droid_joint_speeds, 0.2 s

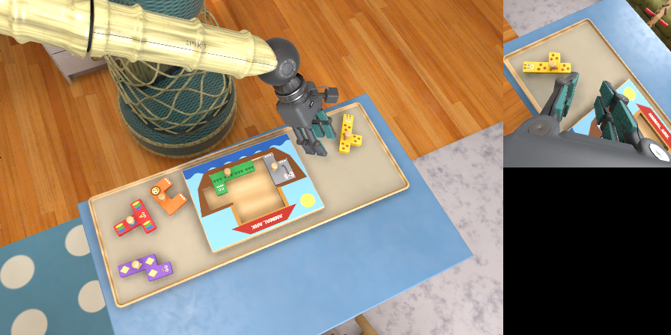R joints 133 33 46 113 -95 -41 61, 796 -84 933, 54 17 -82, 32 -95 1, 40. Torso joints 482. Camera 960 -483 1694, -26 29 -92, 68 73 4

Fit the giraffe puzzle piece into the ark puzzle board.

[-0.29, 0.04, 0.30, -0.25, 0.62, 0.25, -1.52, 0.65, 0.002]
